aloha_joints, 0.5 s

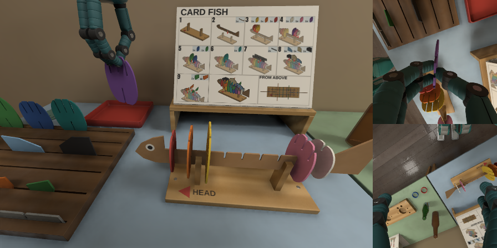R joints -18 147 61 98 -36 97 139, 316 -196 485, 0 0 -100, 0 100 0, 126, tips 0 -75 146, 12 74 147, -12 74 147. L joints 78 87 -63 114 -77 92 50, 383 331 238, -6 0 -100, 99 8 -6, 0, tips 0 8 145, 12 -7 146, -12 -7 147. Torso joints 487. Base. Head 32 32. Camera 184 47 284, 72 44 -53, 52 -85 0
[1.365, 1.519, -1.095, 1.982, -1.345, 1.601, 0.874, 0.00, 0.000, 0.008, 0.145, 0.012, -0.007, 0.146, -0.012, -0.007, 0.147, -0.307, 2.558, 1.063, 1.703, -0.636, 1.694, 2.420, 1.00, 0.000, -0.075, 0.146, 0.012, 0.074, 0.147, -0.012, 0.074, 0.147, 0.487, 0.000, 0.000, 0.000, 0.552, 0.560]

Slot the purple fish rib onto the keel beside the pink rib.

[1.478, 1.219, -1.087, 1.935, -1.385, 1.701, 0.766, 0.00, 0.000, -0.007, 0.138, 0.012, 0.003, 0.142, -0.012, 0.006, 0.141, -0.307, 2.557, 1.063, 1.704, -0.636, 1.694, 2.420, 1.00, 0.000, -0.075, 0.146, 0.012, 0.074, 0.147, -0.012, 0.074, 0.147, 0.487, 0.000, 0.000, 0.000, 0.550, 0.558]
